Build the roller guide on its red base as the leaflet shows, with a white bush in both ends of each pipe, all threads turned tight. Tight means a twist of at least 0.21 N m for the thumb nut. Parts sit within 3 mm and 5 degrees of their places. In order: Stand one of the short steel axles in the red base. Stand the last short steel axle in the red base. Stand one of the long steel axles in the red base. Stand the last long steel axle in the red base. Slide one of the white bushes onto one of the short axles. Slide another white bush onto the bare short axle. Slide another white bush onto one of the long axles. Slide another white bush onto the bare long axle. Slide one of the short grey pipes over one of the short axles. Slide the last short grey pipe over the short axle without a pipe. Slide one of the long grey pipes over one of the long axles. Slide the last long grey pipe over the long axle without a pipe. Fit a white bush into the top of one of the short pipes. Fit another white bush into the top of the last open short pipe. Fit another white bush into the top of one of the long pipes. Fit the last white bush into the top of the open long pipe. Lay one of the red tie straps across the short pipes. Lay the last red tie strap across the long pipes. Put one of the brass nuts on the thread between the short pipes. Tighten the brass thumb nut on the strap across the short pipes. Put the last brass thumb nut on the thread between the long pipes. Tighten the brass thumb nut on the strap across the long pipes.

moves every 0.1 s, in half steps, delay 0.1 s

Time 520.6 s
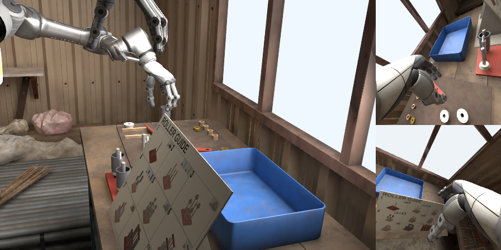C519 R472525430500600500600500492104t509490633i525612635m507613635r489613631e388513381 L480596571500600500411500546050t513482634i525416635m507416635r489456571e408555654

L499506610
L499506608500498500500
L499508608502496500500
L501508608
L501508606500496500500
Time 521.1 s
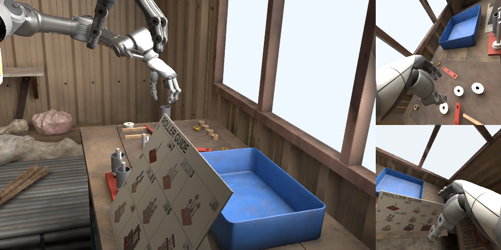C519 R472525430500600500600500492104t509490633i525612635m507613635r489613631e388513381 L480598601500600500410500544050t513482634i525416635m507416635r489456571e391545668

L501510606
L499514608
L499522602502496500500
L500534592
L500540576
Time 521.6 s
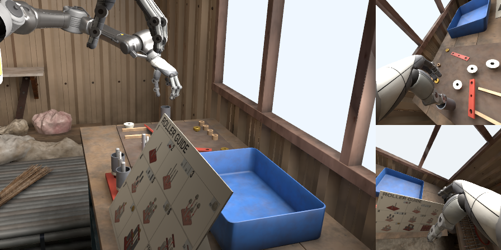C519 R472525431500600500600500492104t509490633i525612635m507613635r489613631e388513381 L481603629500600500409500541050t513482634i525416635m507416635r489456571e379536675

L500540546500498500500
L498532518
L496516504
L498502500
hold
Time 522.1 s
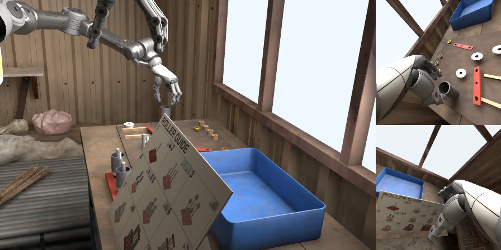C519 R472525431500600500600500492104t509490633i525612635m507613635r489613631e388513381 L481611638500600500409500540050t513482634i525416635m507416635r489456571e377538675

hold
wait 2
L498498496
hold
hold
L498514500
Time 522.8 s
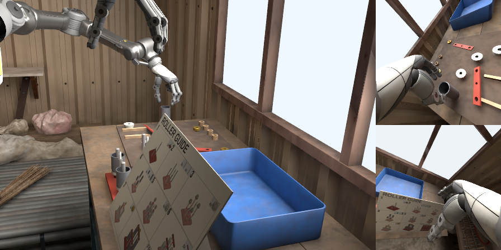C519 R472525431500600500600500492104t509490633i525612635m507613635r489613631e388513381 L481611638500600500409500540050t513482634i525416635m507416635r489456571e377539675

L498530500t500498500i500502500m500502500
L498538500t501495500i500505500m500505500
L498538500t501495500m500505500e511522493
L498524500t501495500i500505500m500505500
L498508498t501495500i500505500m500505500
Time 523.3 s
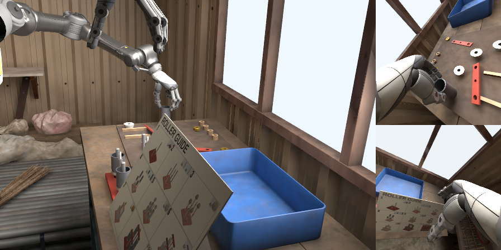C519 R472525431500600500600500492104t509490633i525612635m507613635r489613631e388513381 L481619638499600500409500540042t514479634i525420635m507420635r489456571e378543674

Lt500500499i500505500m500505500
Lt500501500i500505500m500505500
Lt500496499i500501499m500501499
L498498500t501488498i500502499m500502499r500500499
Lt502482497i499504499m500504498r500500497
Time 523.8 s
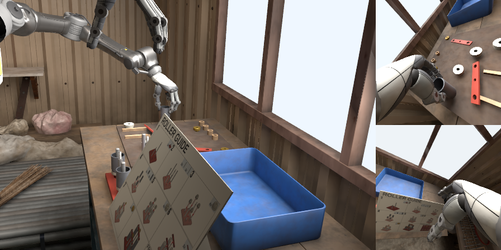C519 R472525431500600500600500492104t509490633i525612635m507613635r489613631e388513381 L481620638500600500409500540037t514479634i526426636m507426636r489456571e378543674

Lt501484497i499506499m500506498
L498488498t501486498i499508499m500507498r500500497
L498472496t501487497r500500497
L496452480t501487497i499508498r500500497
L494436454t501486497r500500497
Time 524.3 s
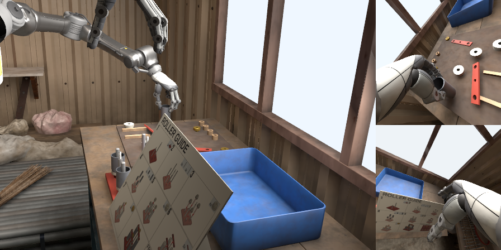C519 R472525431500600500600500492104t509490633i525612635m507613635r489613631e388513381 L481618637500600500408500540034t514475634i526424636m507425635r489456567e378542674

L492432428t501486497r500499497
L490440408t501486497r500499497
L487450399500502500500t501486497r500499497
L489458397t501486497r500499498
L489464395t501486497
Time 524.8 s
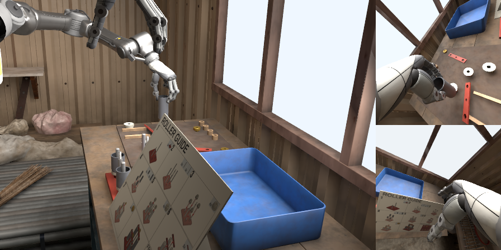C519 R472525431500600500600500492104t509490633i525612635m507613635r489613631e388513381 L479602615500600501409500541034t514475634i526425635m507425635r489455561e383541673

L487466393t501486497r500499499
L487466393t501486497
L487466393t501486497e563524461
L489466393t501486497e567520456
L489466393t501486497e570520450
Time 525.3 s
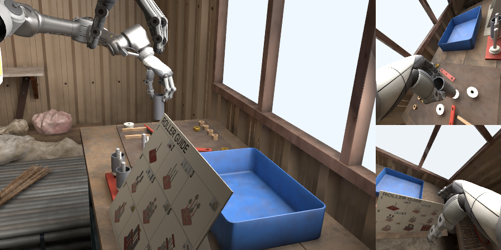C519 R472525431500600500600500492104t509490633i525612635m507613635r489613631e388513381 L476594589500600500409500541034t514475634i526425635m507425635r489454560e394547666

L487468393498502500500t501486497
L487466393t501486497
L487466395500502500500t501486497
L489466395t501486497
L487468393t501486497
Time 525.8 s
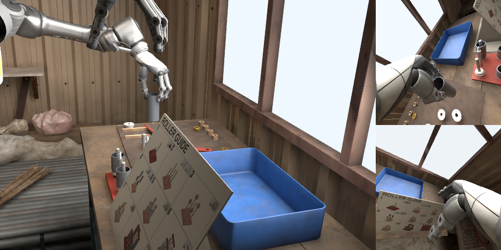C519 R472525430500600500600500492104t509490633i525612635m507613635r489613631e388513381 L474586560500600500409500542034t514475634i526425635m507425635r489454560e413552650

L487470393t501486497
L487476395t501486497
L488482401t501486497e553496411
L489496421t501486497
L492514451t501486497
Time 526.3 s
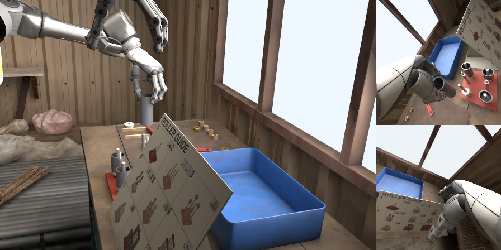C519 R472525430500600500600500492104t509490633i525612635m507613635r489613631e388513381 L471580530500600500409500542034t514475634i526425635m507425635r489454560e431552626

L496538476t501486497
L498562494t501486497
L496582502t501486497
L498594504t501486497
L496584502t501486497
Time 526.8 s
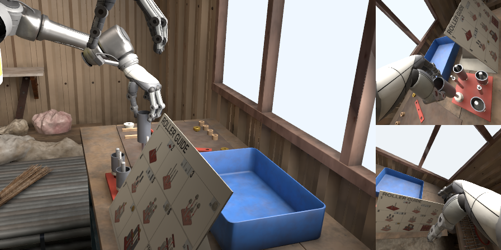C519 R472525430500600500600500492104t509490633i525612635m507613635r489613631e388513381 L471593523500600500409500542034t514475634i526425635m507425635r489454560e430561620

L496560500t501486497e484532501
L498532502t501486497e492514501
L498512504t500486497e496506500
Lt500486497
Lt500486497
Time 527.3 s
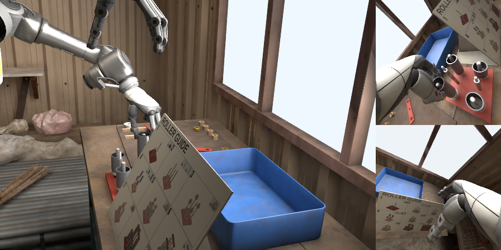C519 R472525430500600500600500492104t509490633i525612635m507613635r489613631e388513381 L471607523500600500409500542034t514475634i526425635m507425635r489454560e426569620

Lt500486497
Lt500486497
Lt500486497
Lt500486497
L496496504t500486497
Lt500486497
Lt500486497
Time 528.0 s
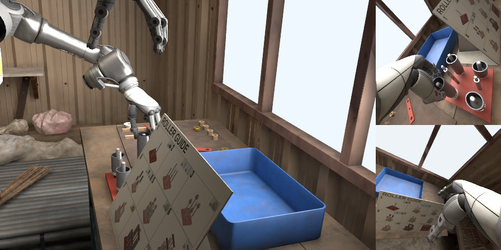C519 R472525430500600500600500492104t509490633i525612635m507613635r489613631e388513381 L470607523500600500409500542034t514475634i526425635m507425635r489454560e426569620

Lt500486497
Lt500486497
L498502502t500486497
L498506504498500502500t500486497
L498508504t500486497
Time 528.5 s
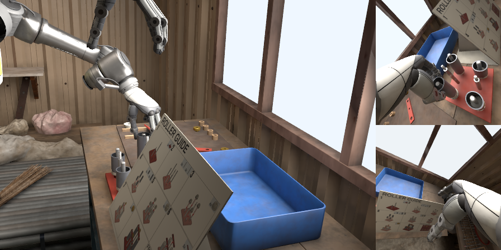C519 R472525430500600500600500492104t509490633i525612635m507613635r489613631e388513381 L470608523500600500409500542034t514475634i526425635m507425635r489454560e426569621

L498506502498500500500t500486497
L498506500t500486497
L498506502t500486497
L498508502t500486497
L498508502t500486497
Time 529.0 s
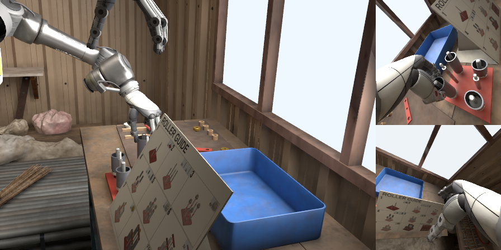C519 R472525430500600500600500492104t509490633i525612635m507613635r489613631e388513381 L471611523499600499409499542034t514475634i526425635m507425635r489454560e425571621

L498506502t500486497
L498506502t500489498i499505499m500505498
Lt500496500i500502500m500502500
Lt500501500i500499500m500499500
hold
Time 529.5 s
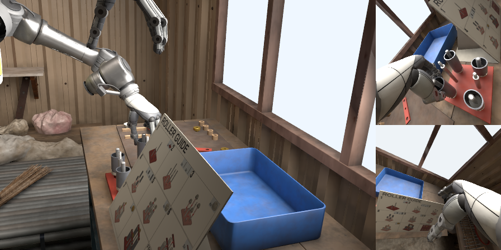C519 R472525430500600500600500492104t509490633i525612635m507613635r489613631e388513381 L471613523499600499409500542035t514476634i526424635m507425635r489454560e424572621

L498498502i500499500m500499500
Lt500501500i500499500m500499500
Lt500503500i500497500m500497500
Lt499507500i500494500m500493500r500501503
Lt499505500i500494500r500502506
Lr500502508
L498496502r500502507
